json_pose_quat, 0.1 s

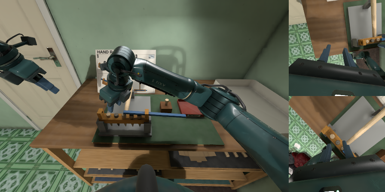R 424 126 1000, 17 29 -94, 86 -51 0, 36. L 435 355 1075, 32 -12 -94, -37 -93 0, 40. Base. Head 1 39. Camera 115 1 1302, 78 1 -63, 2 -100 0
{"right": {"position": [0.424, 0.126, 1.000], "rotation": [0.087, -0.855, -0.489, -0.150], "gripper": 0.036}, "left": {"position": [0.435, 0.355, 1.075], "rotation": [0.031, 0.967, -0.186, 0.169], "gripper": 0.040}, "base": [0.000, 0.000, 0.000], "head": [0.017, 0.679]}

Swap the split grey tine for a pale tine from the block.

{"right": {"position": [0.425, 0.127, 0.995], "rotation": [0.087, -0.854, -0.490, -0.150]}}
